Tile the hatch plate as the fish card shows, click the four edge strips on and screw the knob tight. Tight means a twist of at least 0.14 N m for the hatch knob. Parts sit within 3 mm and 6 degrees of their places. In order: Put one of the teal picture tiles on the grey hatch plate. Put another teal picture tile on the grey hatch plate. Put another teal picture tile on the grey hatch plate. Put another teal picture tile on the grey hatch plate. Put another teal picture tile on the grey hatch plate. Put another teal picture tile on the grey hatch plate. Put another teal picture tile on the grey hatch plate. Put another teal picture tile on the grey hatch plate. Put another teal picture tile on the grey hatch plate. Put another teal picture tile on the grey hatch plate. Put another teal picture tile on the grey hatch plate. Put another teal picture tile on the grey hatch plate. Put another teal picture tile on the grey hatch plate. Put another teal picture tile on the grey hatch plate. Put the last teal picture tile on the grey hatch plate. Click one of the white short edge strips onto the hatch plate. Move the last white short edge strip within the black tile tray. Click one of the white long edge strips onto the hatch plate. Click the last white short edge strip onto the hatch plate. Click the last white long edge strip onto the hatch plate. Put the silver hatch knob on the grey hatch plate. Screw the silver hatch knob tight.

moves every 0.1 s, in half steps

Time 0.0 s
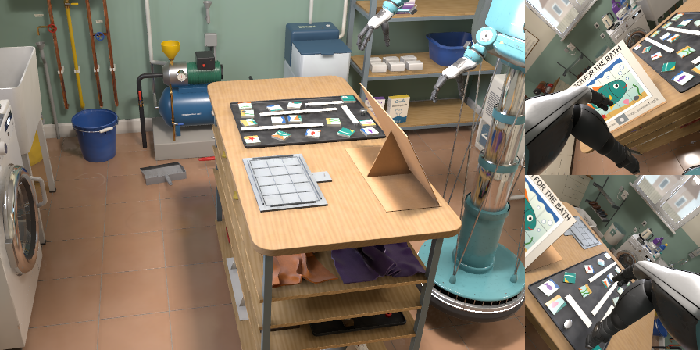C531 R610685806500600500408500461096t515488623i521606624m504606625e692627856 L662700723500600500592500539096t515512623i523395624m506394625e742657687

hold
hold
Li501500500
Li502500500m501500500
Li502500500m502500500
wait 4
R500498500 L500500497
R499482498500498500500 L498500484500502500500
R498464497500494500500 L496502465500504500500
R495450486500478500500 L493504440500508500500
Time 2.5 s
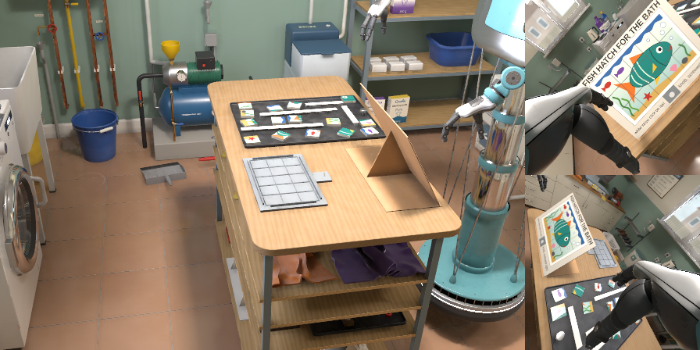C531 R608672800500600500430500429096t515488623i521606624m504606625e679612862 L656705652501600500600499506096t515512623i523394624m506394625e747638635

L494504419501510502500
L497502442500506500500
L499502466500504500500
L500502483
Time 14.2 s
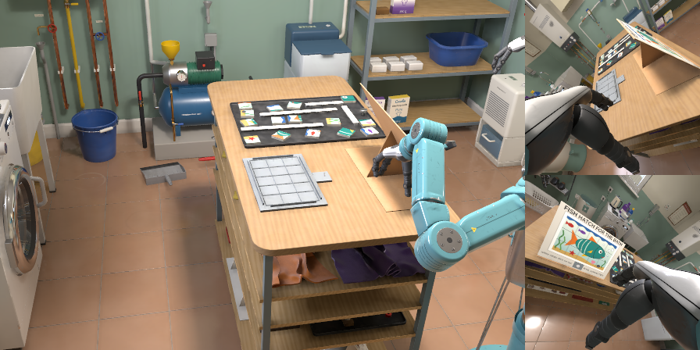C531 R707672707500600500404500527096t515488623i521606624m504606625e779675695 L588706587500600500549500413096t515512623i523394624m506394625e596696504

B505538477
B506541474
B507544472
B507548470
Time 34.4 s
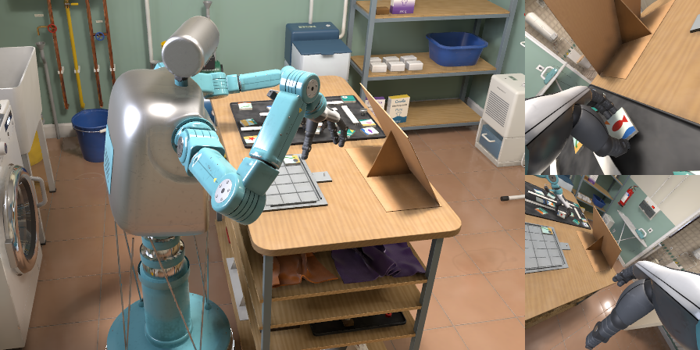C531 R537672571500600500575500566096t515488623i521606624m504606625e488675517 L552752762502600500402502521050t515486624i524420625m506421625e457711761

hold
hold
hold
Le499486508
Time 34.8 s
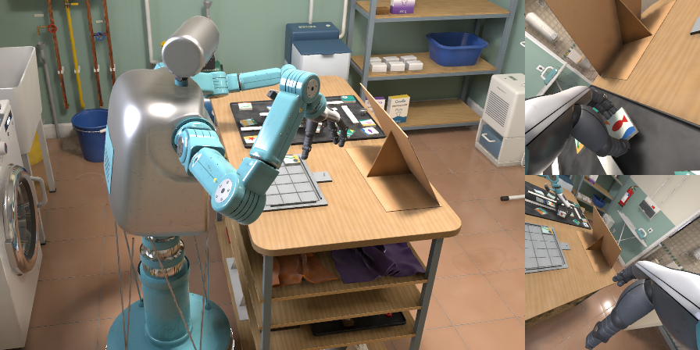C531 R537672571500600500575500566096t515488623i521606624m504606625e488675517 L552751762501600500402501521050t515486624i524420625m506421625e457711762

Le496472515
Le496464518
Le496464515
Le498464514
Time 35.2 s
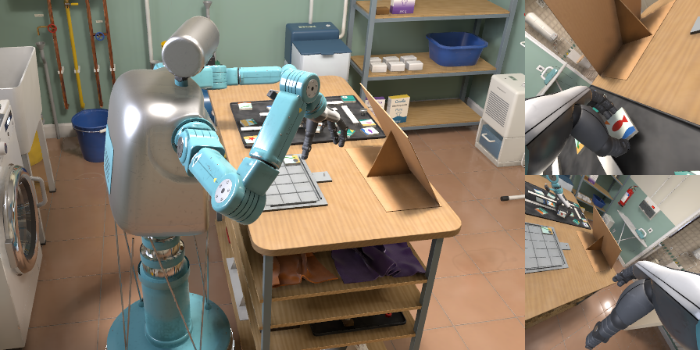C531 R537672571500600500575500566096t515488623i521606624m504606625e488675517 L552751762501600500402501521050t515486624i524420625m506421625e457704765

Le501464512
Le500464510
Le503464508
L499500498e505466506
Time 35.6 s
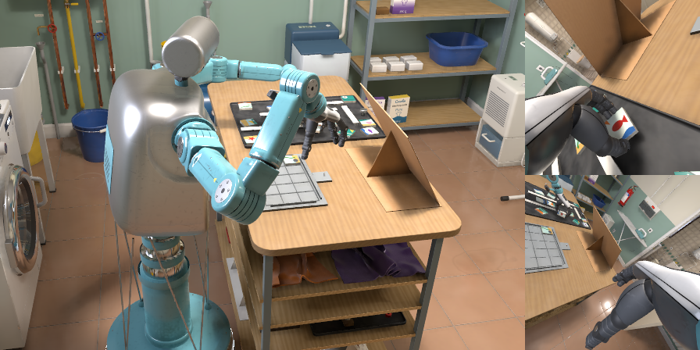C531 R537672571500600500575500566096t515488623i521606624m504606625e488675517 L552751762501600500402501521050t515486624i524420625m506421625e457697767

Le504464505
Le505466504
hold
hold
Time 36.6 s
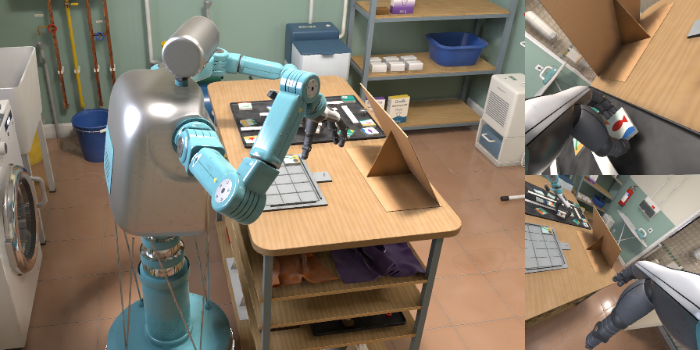C531 R537672571500600500575500566096t515488623i521606624m504606625e488675517 L551750759500600500402500521050t515486624i524420625m506421625e457690768

L476486425500492503500
L469490406501490504500
L465490394501490504500e497480502
L462494386500488503500e508484497
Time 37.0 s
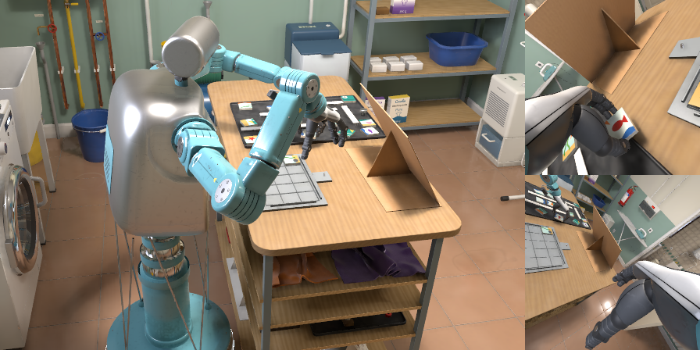C531 R537672571500600500575500566096t515488623i521606624m504606625e488675517 L545748741498600501401498514050t515486624i524420625m506421625e455686769

L462494386498488504500e517490492
L462496386498488504500
L462498386501488504500
L461498384501488504500
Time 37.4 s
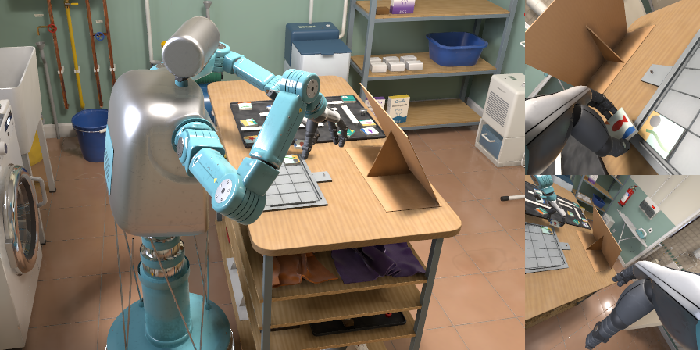C531 R537672571500600500575500566096t515488623i521606624m504606625e488675517 L536747717496600501400496506050t515486624i524420625m506421625e460685766

L462500386498488504500
L462500386498488504500e561504454
L462500386500488503500e568502444
L460502387501488504500e571506434
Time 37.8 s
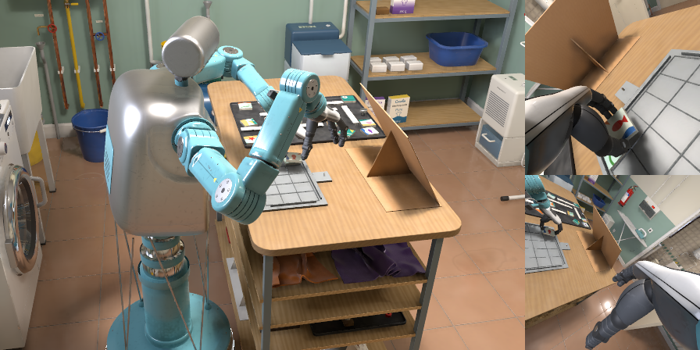C531 R537672571500600500575500566096t515488623i521606624m504606625e488675517 L528747693494600500400494497050t515486624i524420625m506421625e472687757

L460504387499490506500e569510425
L460504387498490504500e567514412
L459504386500488503500e564516402
L460506387500488503500e558518394
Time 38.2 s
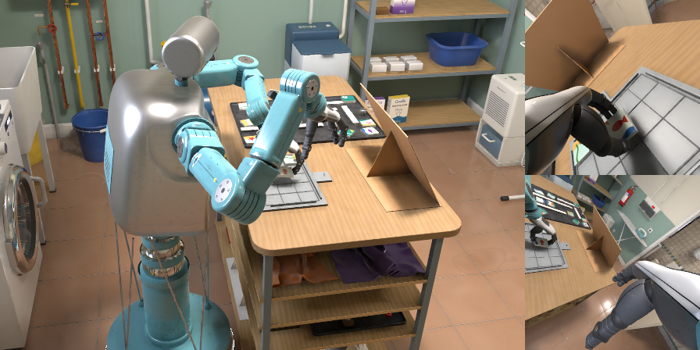C531 R537672571500600500575500566096t515488623i521606624m504606625e488675517 L520748670491600499401491489050t515486624i524420625m506421625e486689739

L463510390500490503500e548520391
L466512405500492503500e534520402
L472512423500492503500
L480514447
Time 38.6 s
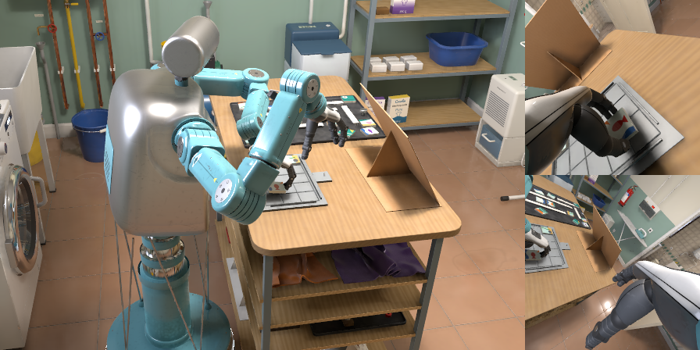C531 R537672571500600500575500566096t515488623i521606624m504606625e488675517 L513750649489599498402489482050t515486624i524420625m506421625e494693719

L489514468498498501500e503526468
L495508486
hold
hold
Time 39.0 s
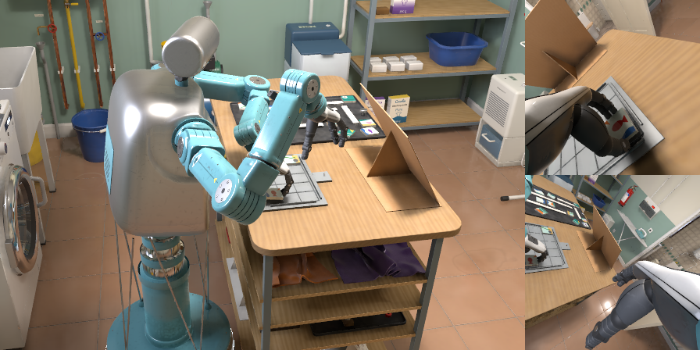C531 R537672571500600500575500566096t515488623i521606624m504606625e488675517 L511752645489599497402488481050t515486624i524420625m506421625e495697715

hold
L500500500500498500500
hold
L500500500
L501504502
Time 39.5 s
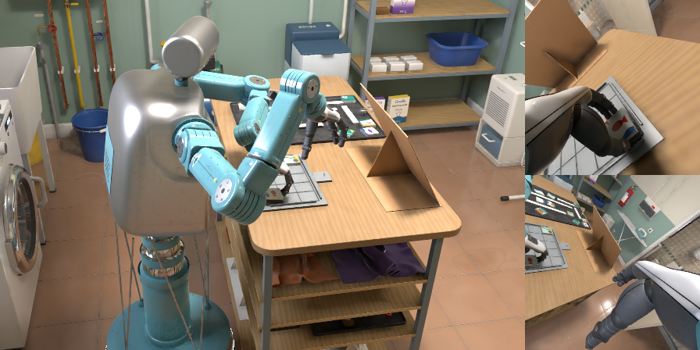C531 R537672571500600500575500566096t515488623i521606624m504606625e488675517 L511752645489599497403488480050t515486624i524420625m506421625e495697715

L502514503502500499500e497518502
L504520505e494528502
L502518503e492528503
L500510500e494520502
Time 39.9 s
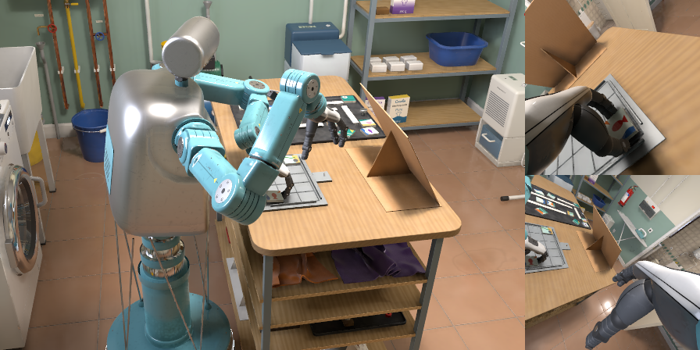C531 R537672571500600500575500566096t515488623i521606624m504606625e488675517 L512755646489599498403489480050t515486624i524420625m506421625e494701715

L499504498
L500502500
hold
hold
Lt501492500i500503500m500504500
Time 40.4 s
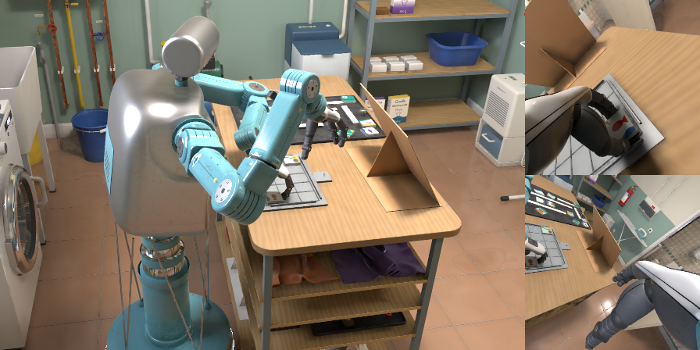C531 R537672571500600500575500566096t515488623i521606624m504606625e488675517 L512756646489599498403489480050t515486624i524420625m506421625e493703715

L500502500t500497500i500501500m500501500
Lt500501500i500499500m500499500
Lt500501500i500499500
L500498500t500502500i500498500m500498500
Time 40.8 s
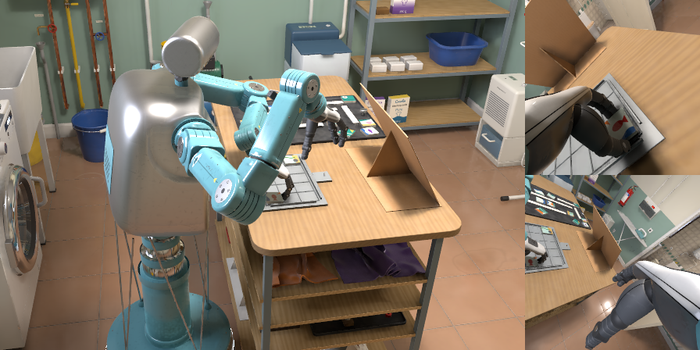C531 R537672571500600500575500566096t515488623i521606624m504606625e488675517 L512756646489599498403489480053t515487624i524419625m506419625e493703715

L500494500t500502500i500497500m500498500
L500486500t500506500i500494500m500494500
L501478504t500510500i500491500m500491500
L511476524t500508500
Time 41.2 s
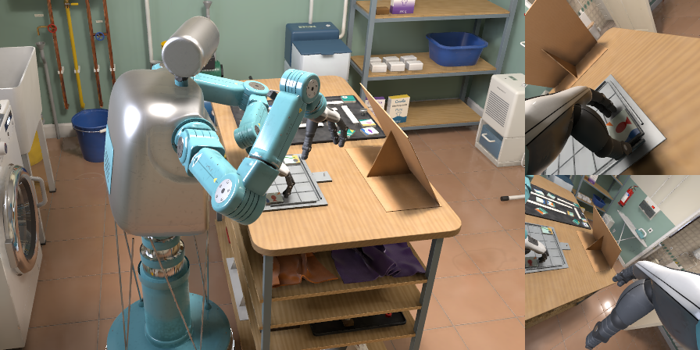C531 R537672571500600500575500566096t515488623i521606624m504606625e488675517 L512753646489599498403489480065t515493625i524413625m506413625e493702716

L522478553
L533482588
L539486611499500498500m500499500e465474606
L538490624500502497500
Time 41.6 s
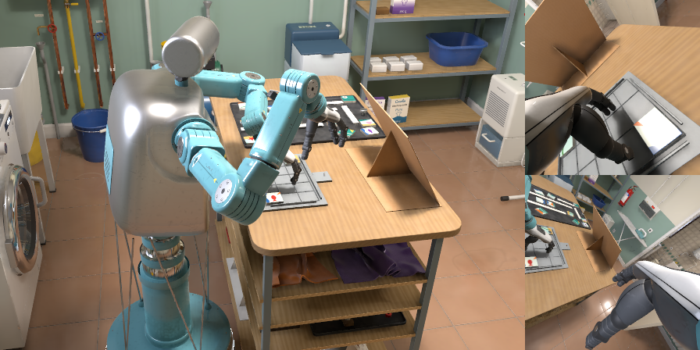C531 R537672571500600500575500566096t515488623i521606624m504606625e488675517 L518749662490599498403490480073t515498624i524409625m506409625e489698732

L536492631
L531494634
L525494636500500497500e421480597
L519496636e415478589
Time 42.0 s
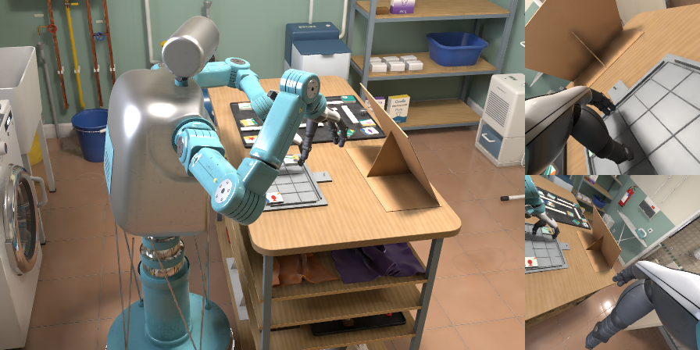C531 R537672571500600500575500566096t515488623i521606624m504606625e488675517 L524748690491600498402491481074t515498624i524409625m506409625e475694754

L515496636e411482577
L509498636500500497500e408486567
L502498636500502497500e405488557
L495498636e406486548
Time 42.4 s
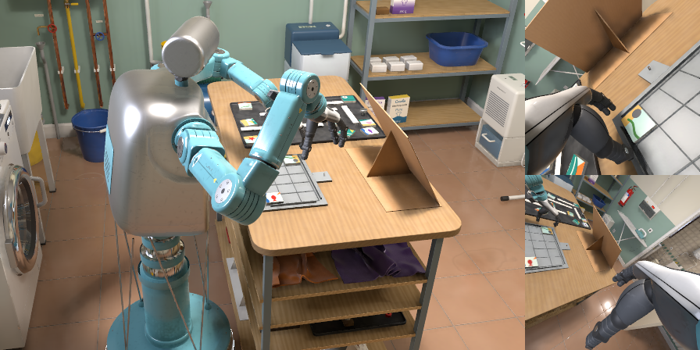C531 R537672571500600500575500566096t515488623i521606624m504606625e488675517 L527747718493600498402493482074t515498624i524409625m506409625e455690769

L491498637500500497500e409484539
L482500636500500497500
L477500635
L470502633502502499500
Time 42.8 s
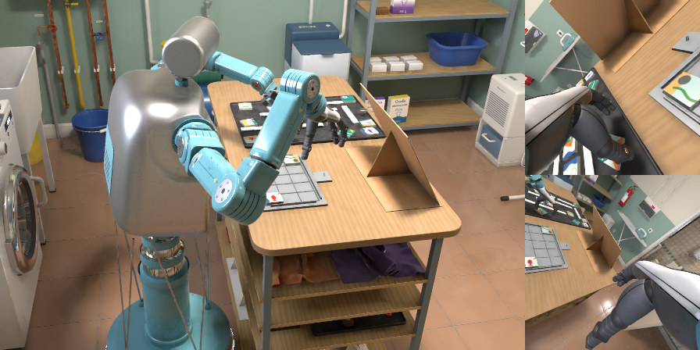C531 R537672571500600500575500566096t515488623i521606624m504606625e488675517 L523747747494600498402494482074t515498624i524409625m506409625e437688775

L464502632502502496500
L459502631
L452502629
L445504626502500499500
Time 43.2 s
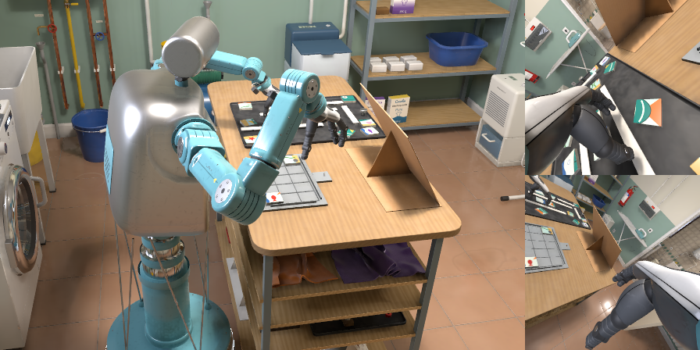C531 R537672571500600500575500566096t515488623i521606624m504606625e488675517 L515747774496600499401496483074t515498624i524409625m506409625e421687777

L440504623500502497500
L435506619500502497500
L432506619
L425510617502500499500
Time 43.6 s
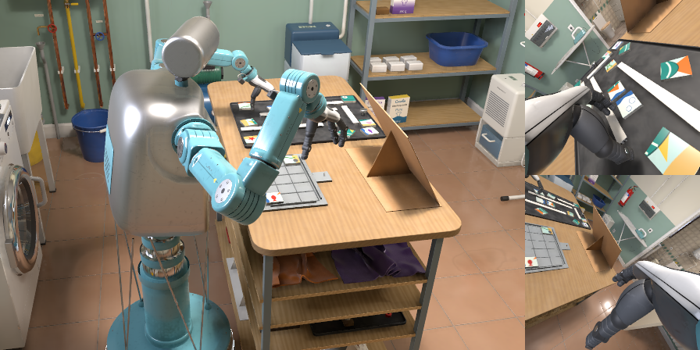C531 R537672571500600500575500566096t515488623i521606624m504606625e488675517 L502749800498600499401498484074t515498624i524409625m506409625e412686776

L423510611503502498500
L430512593
L443512573502500499500
L462514549
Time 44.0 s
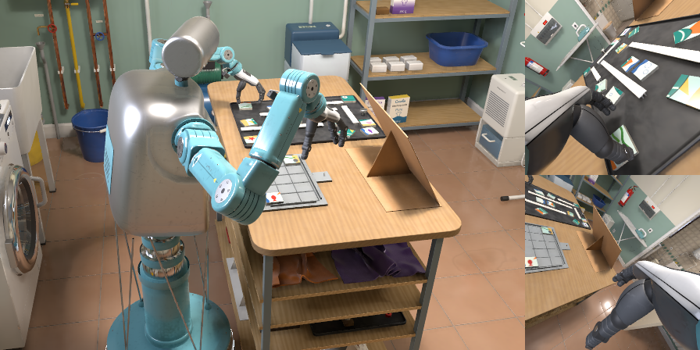C531 R537672571500600500575500566096t515488623i521606624m504606625e488675517 L489751818499600500401499485074t515498624i524409625m506409625e409686776

L474514529
L488510514
hold
hold
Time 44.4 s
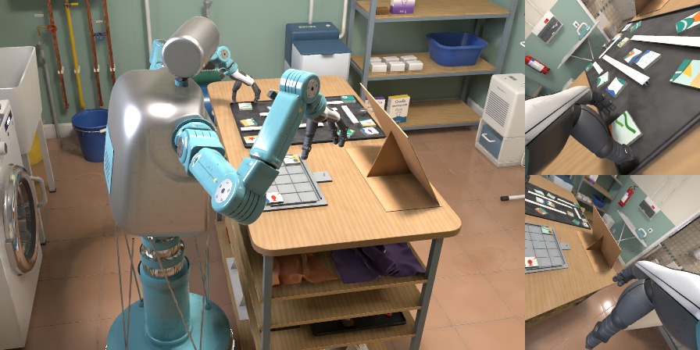C531 R537672571500600500575500566096t515488623i521606624m504606625e488675517 L484753824500600500401500484074t515498624i524409625m506409625e409687776

hold
L500512500500502497500t500494500i500506500m500506500
L500524500t500489500i500511500m500511500
L500528500t500488500i500512500m500512500
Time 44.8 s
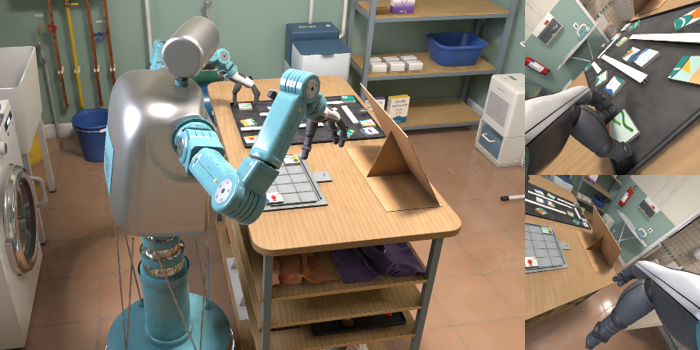C531 R537672571500600500575500566096t515488623i521606624m504606625e488675517 L484756824501600500401501485058t515490624i524417625m506417625e410687776

L500522500t500495500i500501500m500506500
L500514500t500497500i500502500
Lt501493500i500503500m500502500
L500504500t501490499i500506499m500504499
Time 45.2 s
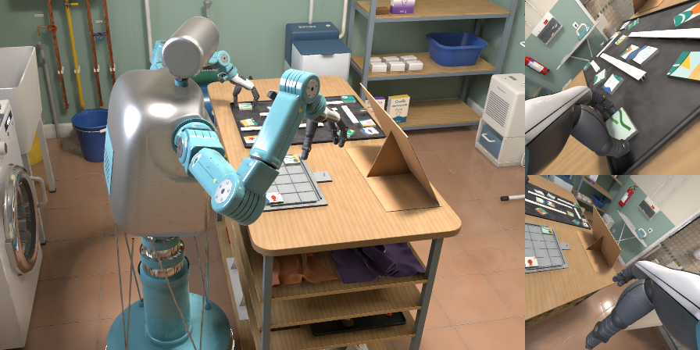C531 R537672571500600500575500566096t515488623i521606624m504606625e488675517 L484757824501600500401501485052t515487625i524420625m506420625e411688776

hold
L502498499t501489499i499506500m500506499
L502492499
L500484500
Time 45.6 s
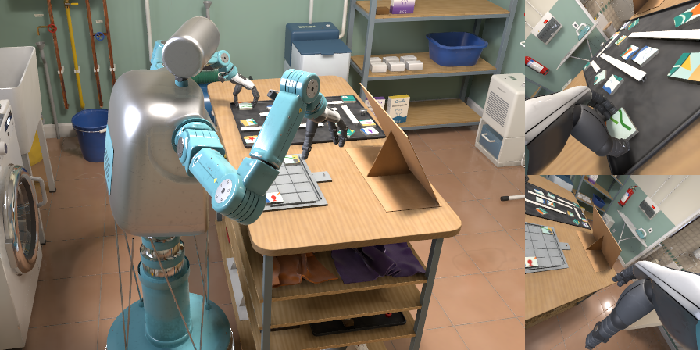C531 R537672571500600500575500566096t515488623i521606624m504606625e488675517 L484757824500600500401500485050t515486624i524421626m507421625e411688776

L499476496t500489499
L506472475
L513472450
L519476423500500503500
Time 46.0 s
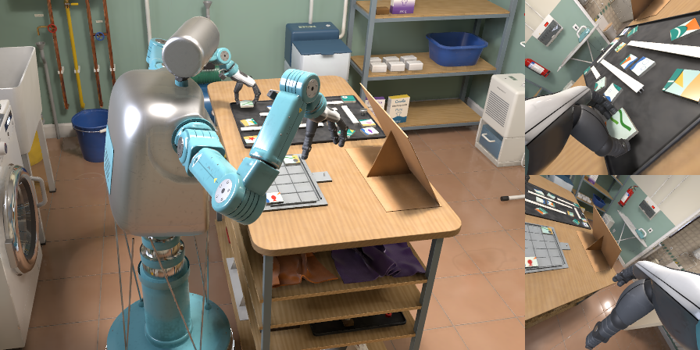C531 R537672571500600500575500566096t515488623i521606624m504606625e488675517 L486751817500600500401500485050t515486624i523421626m507421625e406686775

L523482400
L527488387498498504500
L528490384
L529492383498498504500
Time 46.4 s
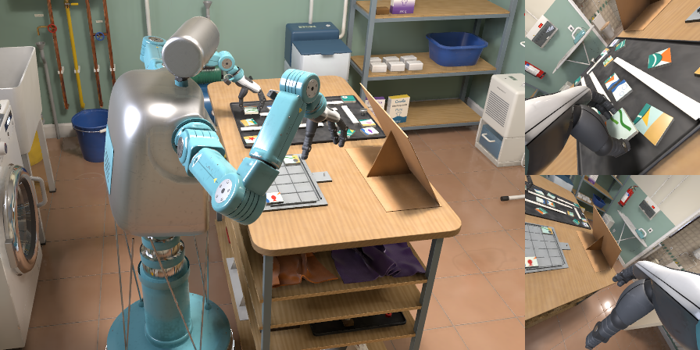C531 R537672571500600500575500566096t515488623i521606624m504606625e488675517 L491749794498600500401498484050t515486624i523421626m507421625e401683774

L529492383
L528494381
L528496381498500504500
L528496381
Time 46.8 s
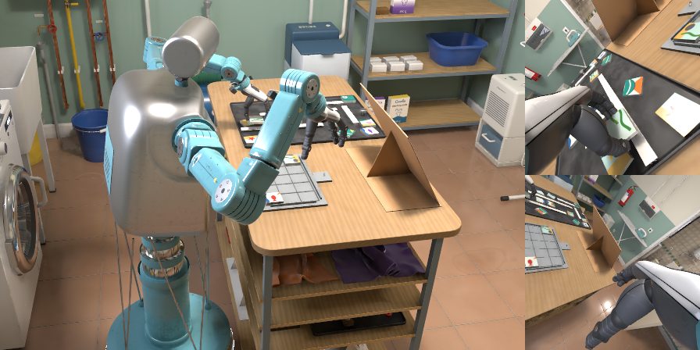C531 R537672571500600500575500566096t515488623i521606624m504606625e488675517 L497748769495600500401495484050t515486624i523421626m507421625e404684775

L529498383498498504500
L529498383
L529498383497500502500e573520507
L528498384498500504500e588518504
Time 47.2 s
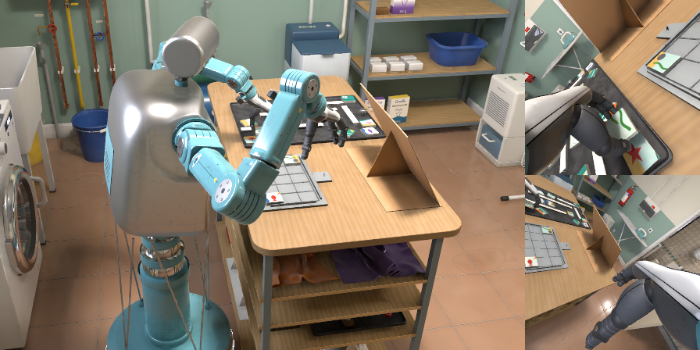C531 R537672571500600500575500566096t515488623i521606624m504606625e488675517 L503747744493600499402493483050t515486624i523421626m507421625e416689777

L528498384
L528500381500498503500
L528498381
L527500382498500504500
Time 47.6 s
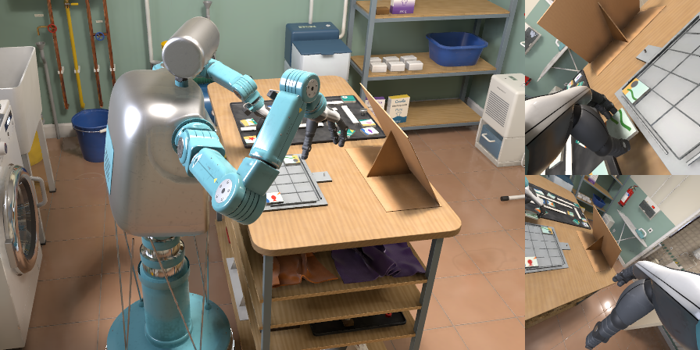C531 R537672571500600500575500566096t515488623i521606624m504606625e488675517 L509747720492600499402492482050t515486624i523421626m507421625e439694774

L527502382498500504500e623526450
L529502383e623522435
L529502383500500503500e617520427
L527502382500500503500e609520415
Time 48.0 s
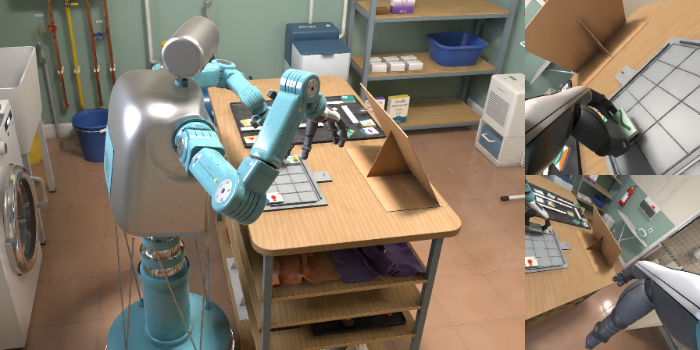C531 R537672571500600500575500566096t515488623i521606624m504606625e488675517 L514748695489599498402489482050t515486624i523421626m507421625e464700762

L527502382500498503500e599516405
L528504381e587514399
L528506381498500501500e576512395
L527506382498500504500
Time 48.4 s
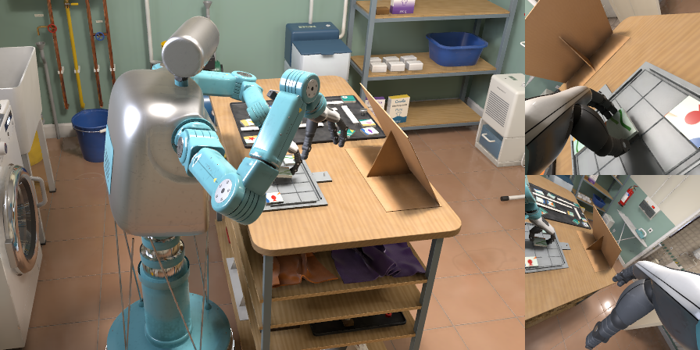C531 R537672571500600500575500566096t515488623i521606624m504606625e488675517 L520749670487599498403487481050t515486624i523421626m507421625e483703741

L527506387
L523508400
L518512421500500500500
L512512446
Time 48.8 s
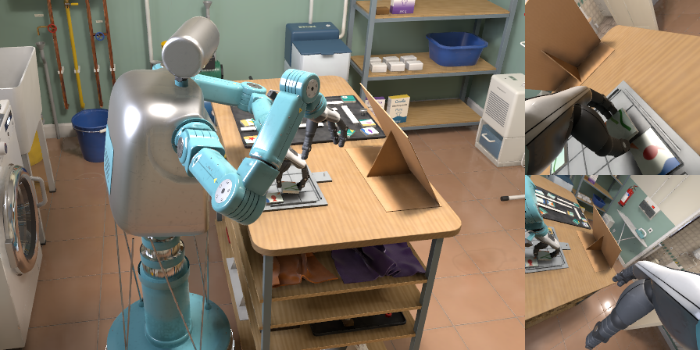C531 R537672571500600500575500566096t515488623i521606624m504606625e488675517 L525751651485599498403485481050t515486624i523421626m507421625e491705721

L508512467
L504508485497500500500
hold
hold
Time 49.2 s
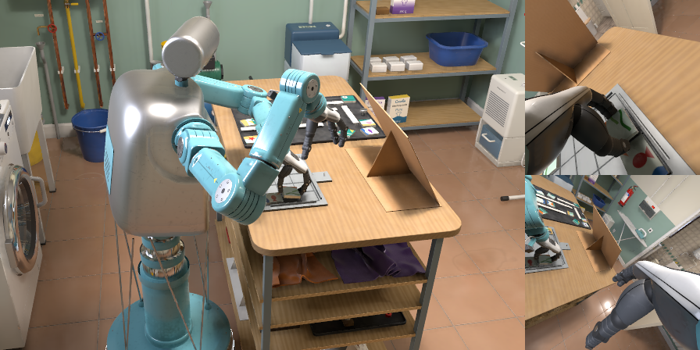C531 R537672571500600500575500566096t515488623i521606624m504606625e488675517 L525752648485599497403485481050t515486624i523421626m507421625e492706717

hold
hold
L504502502500498500500
L505506504
L504508502502498499500e502496499
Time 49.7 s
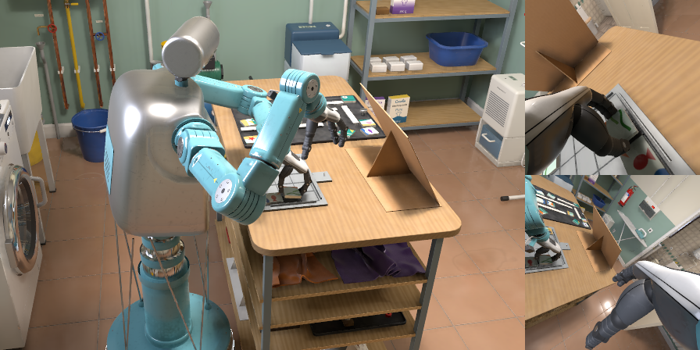C531 R537672571500600500575500566096t515488623i521606624m504606625e488675517 L526752649485599497403485480050t515486624i523421626m507421625e492706717

L501510502
L500510500
L500512500
hold
